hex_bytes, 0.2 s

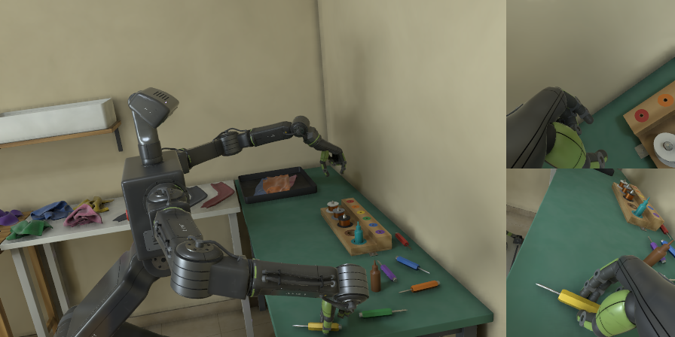R 93 646 840, -24 96 11, 24 -5 97, 15, tips 15 31 125, 24 60 126, 7 62 126, -10 40 66, -22 39 59. L 251 515 1551, 4 100 -3, -100 4 -9, 25, tips 15 -19 124, 15 -75 125, 6 -43 74, -10 -40 66, -21 -39 60. Base. Camera 663, -4 29 96, 99 12 0

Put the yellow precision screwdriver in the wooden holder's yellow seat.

800800800800800800FF17FF8557F88037BF7F87F68187F98017FA7F4800800800800800800800800800BD9800800800800800800800800800800800800800800800800800800
